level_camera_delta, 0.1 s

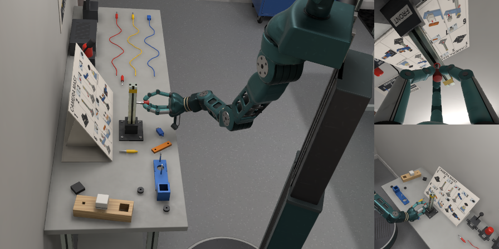R -22 1205 1407, -99 -4 -10, 8 -87 -49, 13, tips 0 -12 151, 13 7 152, -15 9 152. Base. Camera 1360, 8 68 73, 99 -12 0

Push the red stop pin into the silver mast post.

R495499500500500500498t500521487i471486479m529484479
